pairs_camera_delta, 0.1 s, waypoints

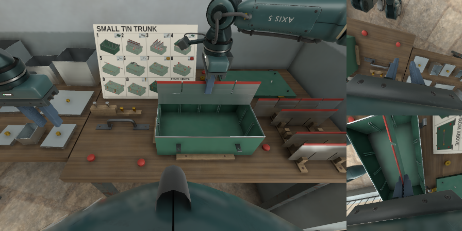R 108 -83 486, 0 67 74, 0 -74 67, 2. L -307 14 384, 0 67 74, -100 0 0, 30. Base. Head 0 48. Camera 1285, 0 -67 -74

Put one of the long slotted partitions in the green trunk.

R: position x=+0 y=+6 z=+7 rotation rx=+0.2 ry=-0.1 rz=-0.6 grip=-1 | L: position x=+0 y=+0 z=+0 | base forward=+0 left=+0 turn_left=+0.0 | head pan=+0.1 tilt=-0.1
